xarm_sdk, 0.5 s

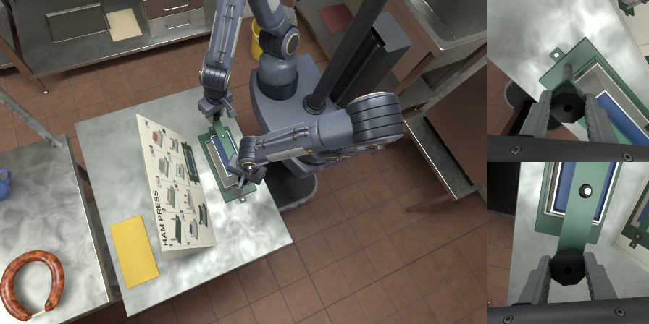R 343 -73 162, 0 0 -100, 95 31 0, 35. L 345 176 162, 0 0 -100, 67 -74 0, 35. Base. Camera 553 422 1102, -23 -30 -93, -91 40 10
right.set_servo_cartesian([343.2, -73.3, 161.9, -179.9, 0.0, 107.9])
right.set_gripper_position(268)
left.set_servo_cartesian([344.8, 176.4, 162.3, 179.9, -0.1, 42.3])
left.set_gripper_position(267)
base.move(0.0, 0.0, 0.0)

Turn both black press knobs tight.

right.set_servo_cartesian([343.4, -73.0, 161.2, -180.0, 0.3, 57.7])
right.set_gripper_position(352)
left.set_servo_cartesian([344.3, 176.6, 161.8, 179.9, 0.0, -7.9])
left.set_gripper_position(352)
base.move(0.0, -0.1, 0.0)
